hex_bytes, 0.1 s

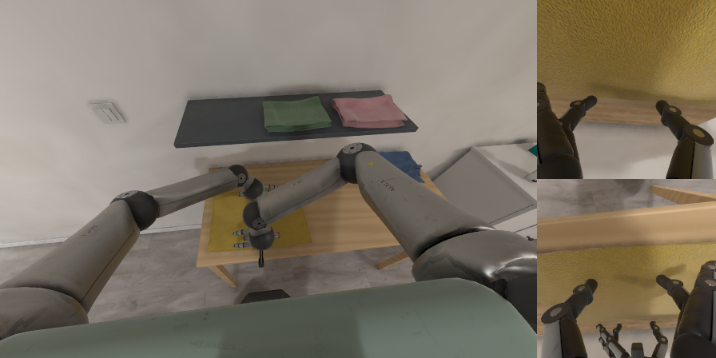R -30 724 261, -5 94 33, -99 -2 -10, 84, tips 0 -52 145, 23 100 131, 0 50 147, -23 102 129. L -65 723 471, -4 88 48, -100 1 -9, 84, tips 0 52 145, 23 -103 129, 0 -50 147, -23 -103 129. Base. Head -6 52. Camera 766, 0 79 61, 100 0 0

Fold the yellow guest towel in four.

81380482D80080080055380080080080080080080080080080080080081880983780785B7FB551800800800800800800800800800800800800800800800800800
